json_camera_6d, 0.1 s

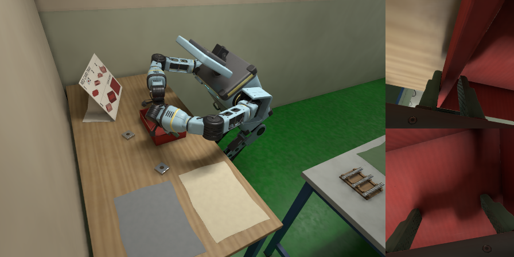R -208 -49 1422, -6 77 63, -46 -58 67, 90. L -97 27 1295, 46 48 74, -47 -58 67, 26. Base. Camera 1688, 6 -77 -63
{"right": {"position": [-0.208, -0.049, 1.422], "rotation": [-0.883, 0.251, -0.396, -0.465, -0.582, 0.667], "gripper": 0.090}, "left": {"position": [-0.097, 0.027, 1.295], "rotation": [-0.755, 0.654, 0.040, -0.468, -0.581, 0.666], "gripper": 0.026}, "base": [0.000, 0.000, 0.000]}

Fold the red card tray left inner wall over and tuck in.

{"right": {"position": [-0.209, -0.041, 1.430], "rotation": [-0.884, 0.259, -0.390, -0.464, -0.584, 0.666], "gripper": 0.090}, "left": {"position": [-0.098, 0.033, 1.297], "rotation": [-0.754, 0.656, 0.034, -0.468, -0.572, 0.673], "gripper": 0.020}, "base": [0.000, 0.000, 0.000]}
